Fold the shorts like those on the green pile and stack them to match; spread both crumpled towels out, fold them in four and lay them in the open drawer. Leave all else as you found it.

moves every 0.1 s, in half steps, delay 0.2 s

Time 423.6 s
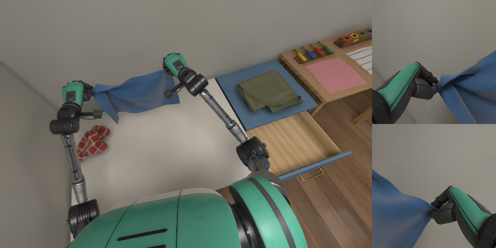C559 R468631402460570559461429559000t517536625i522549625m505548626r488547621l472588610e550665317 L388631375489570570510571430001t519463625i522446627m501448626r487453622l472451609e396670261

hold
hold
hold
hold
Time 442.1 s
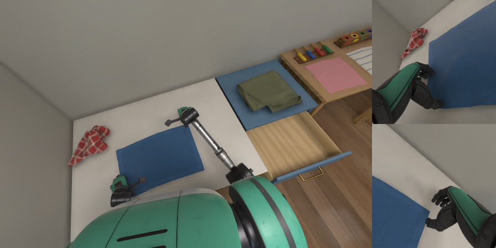C559 R479711383500600500468500595047t515516624i521578625m504578626r487578622l473580610e540683296 L409724298499600500565500424074t512496624i521407626m504407625r487406621l473409608e427687194

Ri500495500 L500472500t502489500i500511500m500512500r500512500l500512500
Rt500510499i500496499m500497499l500496500 L500464500t501489500i500511500m500512500r500512500l500508499
Rt500501500i500499500m500499500l500500499 L497464505t500489500i500511500m500512500r500512500l500502499
Rt500507499i500495500m500497500l500498500 L482470534501506498500t501495500i500503500m500501500r500505500
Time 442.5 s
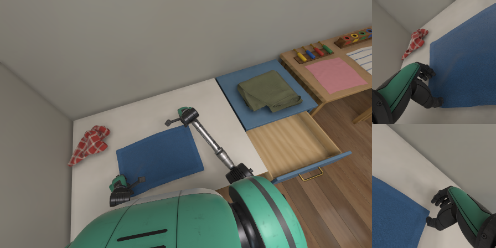C559 R479711383500600500468500595039t515520624i521573625m504573626r487574622l473578610e540683296 L409722298499600500565500424059t515490624i521415626m504415625r487414622l473419610e427687194

R500500500498500499500t500497500i500501500m500500501l500499500 L468474563501514498500t502478495i500512498m500505499r500505500l500503500
R502502501497500498500i500501500m500501500 L458476578498518499500t500499500i500504500m500503500
R502502501497500498500 L456476581500520500500t500495499i500505499m500503500l500503500
R503502499t500498501 L457476580500520500500t501485496i500510498m500507499
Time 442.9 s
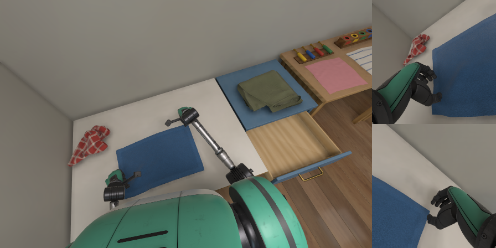C559 R479711383500600499468500595030t515526624i521570625m504571626r487573622l473576609e540683297 L406715304500600500561500421037t516477624i521425625m504423625r487424622l473422609e423690203

R501500498497500501500 L461476577500518500500t500505501i500499500m500501500
R503500499 L464486572500514500500i500496501m500500501
R503500499498500499500 L468498567498512499500t499514503
R503500499498500499500 L470506564497512498500
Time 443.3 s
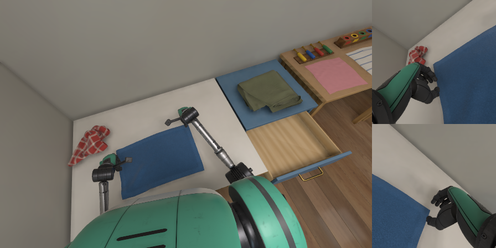C559 R479711383501600497468503595036t515521624i521572625m504573625r487573622l473575609e540683297 L397710322500600499549499413018t516465622i521434624m504430624r487427622l473425609e414691221

R501500498498500499500 L471506562497510498500
R501502498498500499500 L471506562498510499500
L475504560498510499500
L483502537
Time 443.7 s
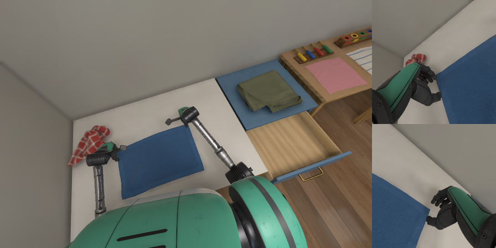C559 R480711382501600496468504595036t515521625i521572625m504573625r487573622l473575609e540683297 L391711336501600496542496409036t515479625i521428625m504428625r487427622l473425609e409688235

L494500513500502500500
hold
R501498498
hold
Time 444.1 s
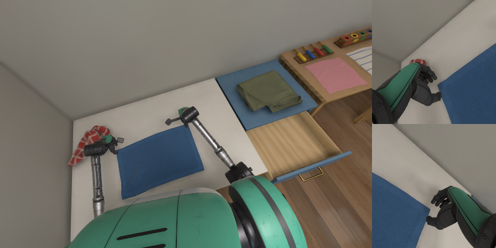C559 R480712382502600495468505595036t515521625i521572625m504573625r487573622l473575609e540683297 L387711344501600494537494407036t515479625i521428625m504428626r487427622l473425609e407685243

R502500501
R500510500 L500510500
R498526499e507502497 L500528500502500501500
R496538495502500501500e512504496 L500542500
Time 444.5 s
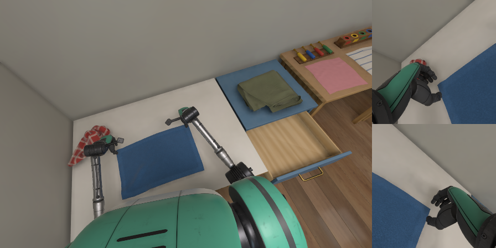C559 R480712382501600496468505595036t515521625i521572625m504573625r487573622l473575609e540683297 L387711344501600495537494407036t515479625i521428625m504428626r487427622l473425609e407685243

R496540495 L500546500503500499500
R497536498 L500540500503500499500
R498528499 L500528500502500501500
R498520499 L500522500
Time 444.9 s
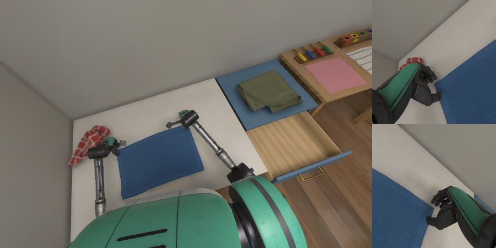C559 R480719382501600496468504595036t515521625i521572625m504573625r487573622l473575609e541684296 L387719344501600495537495407036t515479625i521428625m504428626r487427622l473425609e408686241

R500518500e509498501 L503518499
R501514498e512496503 L503514499
hold
R501506498500500500500
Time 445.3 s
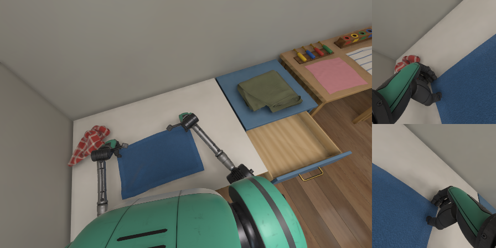C559 R479724382501600496468504595036t515521625i521572625m504573625r487573622l473575609e541684296 L387724344501600496537496407036t515479625i521428625m504428625r487427622l473425609e409687240

Lm500499500
hold
Rt500506499i500496500m500496500r500495500l500496500 Lt500494500i500504500m500505500r500505500l500505500
L500504500m500504500
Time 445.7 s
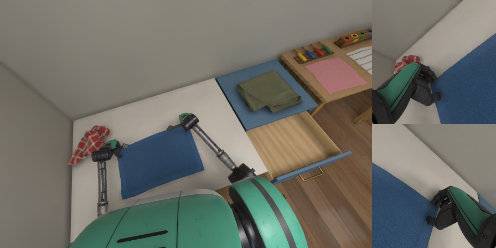C559 R479724382501600497468503595036t515521625i521572625m504573625r487573622l473575609e542684296 L387725344500600497537497407036t515479625i521428625m504428625r487427622l473425609e409687240

Rt500505500i500496500m500496500r500495500l500496500 Li500504500m500504500r500505500l500505500
Rt500503500i500496500m500496500r500495500l500495500 Lt500495499i500504500m500504500r500505500l500505500
Rt500503500i500496500r500495500l500495500 Lt500495499i500504500r500505500l500505500
Rt500504500i500496500m500496501r500495500l500495500 Lt500495500i500504500m500504500r500505500l500505500
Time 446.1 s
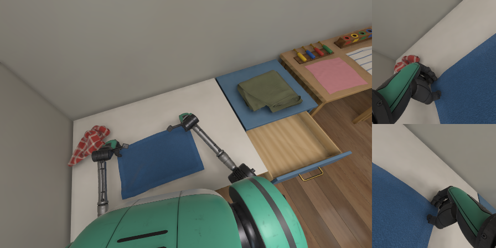C559 R479724382501600497468503595028t515526624i521568625m504569625r487568622l473571609e542684296 L387725345501600497537497407027t515474625i521432625m504432625r487432622l472430609e409687240

Rt500505500i500496500m500496501r500495500l500495500 Li500504500m500504500r500505500l500505500
Rt500505500i500496500m500496501r500495500l500494500 Lt500496500i500504500m500504500r500505500l500505500
Rt500506500i500495500m500495500r500494500l500494500 Lt500494500i500504500m500504500r500505500l500505500
Rt500506500i500495500m500495500r500494500l500494500 Li500504500m500504500r500505500l500505500
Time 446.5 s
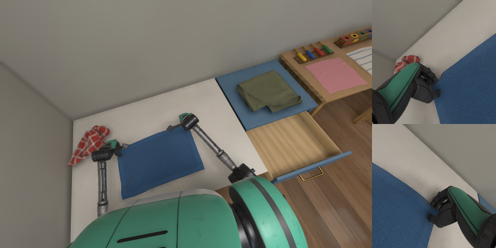C559 R479724382501600497468503595021t515528625i521564625m504563625r487561622l472564609e542684296 L387725344501600497537497407019t515471625i521436625m504437625r487439622l472437609e409687240

Rt500507499i500495500m500495500r500494500l500494500 Lt500493499i500504500m500504500r500505500l500505500
Rt500508499i500494500m500496500r500494500l500494500 Lt500492499i500504500m500505500r500505500l500505500
Rt500508499i500494499m500496500r500494500l500494500 Li500504500m500505500r500505500l500505500
Ri500494499m500496500r500494500l500494500 Lt500494499i500505500m500504500r500506500l500505500
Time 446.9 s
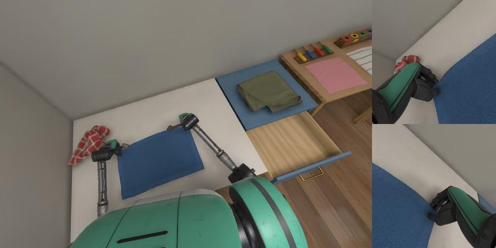C559 R479724382501600497468503595011t515533625i521559626m504557625r487554622l472556610e542684296 L387724344501600497537497407010t515467625i521441625m504441625r487445622l472443609e409687240

Rt500503499i500494499m500495500 Lt500494499i500505500m500504500r500506500l501505500
Rt500502499i500495500m500495500 Lt500494500i500506500m500504501
R502506501i500496500m500494499 Lt500498499i500506499m500505500
Ri500496500m500494500 Lt500498499i500502499m500506500l500501500
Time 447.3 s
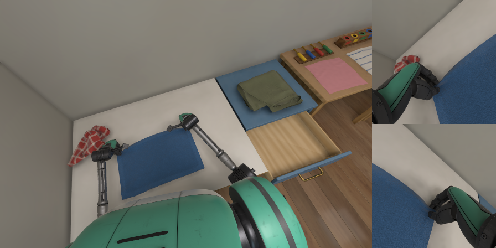C559 R479724382500600497468503595004t515534625i521553625m504553626r487548622l472550610e542684296 L387724344501600497537497407003t515464625i521445626m504446625r487452622l472449609e409687240

Rm500497499 Lt501487497i499507498m500503499
Rt502520494i499493497m500496497 Lt503471489i499514494m501506496
Rt504536485i498485493m501492495 Lt505458479i498522490m501509494
Rt506546475i498479488m501488493 Lt506454474i497525487m501512493
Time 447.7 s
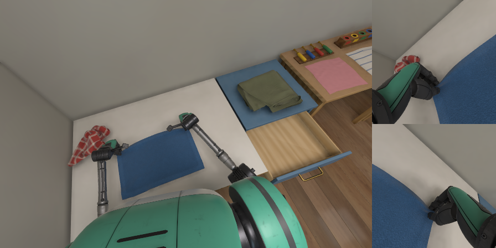C559 R479724382500600497468503595002t515532625i521549625m504550626r487547622l472549610e542683296 L387724345501600497537497407001t515464626i521447626m504449626r487453622l472451609e409687240

Rt506543476
Ri496478489
Lm501513493
hold
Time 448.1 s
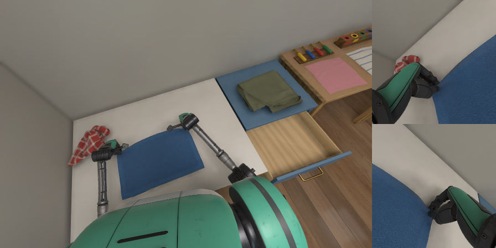C559 R479724382500600497468503595000t516536625i521551625m508550625r487547622l472549610e542683296 L387724345501600497537497407000t515461625i522447626m504448626r487453622l472451609e409687240

Rt505542476
Ri497478488 Li497526487
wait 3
Li497527487
hold
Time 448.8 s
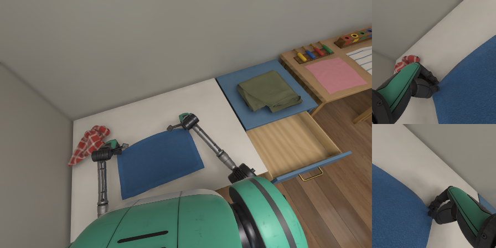C559 R479724382500600497468503595000t517536625i522550625m508550625r487547622l472549610e542683296 L387724345501600497537497407000t515461625i522447626m502449626r487453622l472451609e409687240

hold
Lt506456475
Lm503513493
hold
Lt506455474
Li496527487
R501502498 L499504497
R501494498 L501496496
R502488497 L501490496
R502482497 L501484496t505454474
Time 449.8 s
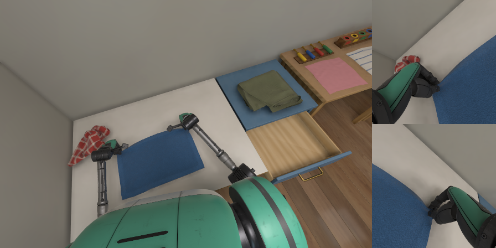C559 R479724382501600497468503595000t517536625i522551626m508550626r487547622l472549610e542684296 L387724345501600497537497407000t516461625i522447626m502450625r487453622l472451609e409687240

R504474493503500502500 L503474492503500502500
R505462484509500504500 L507464486509500504500
R507456478514500504500 L508458481513500506500i496528486
R508456477516500505500 L507456478514500507500
